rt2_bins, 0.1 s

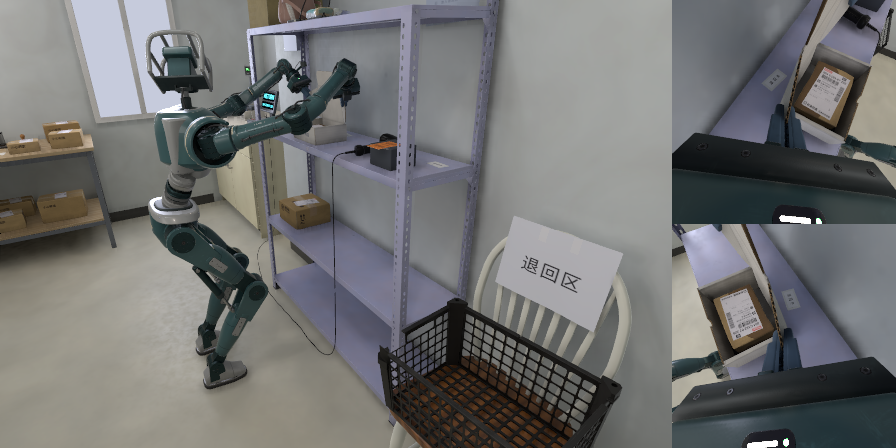R 625 -175 1188, 33 66 -68, 93 -33 14, 2. L 629 113 1185, 32 -67 -67, -94 -32 -13, 2. Base. Camera -317 -1678 1406, 47 79 -40, 85 -52 -3

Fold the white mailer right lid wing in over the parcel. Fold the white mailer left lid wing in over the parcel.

0 125 129 127 131 127 114 255 125 126 128 126 127 142 254 128 128 128
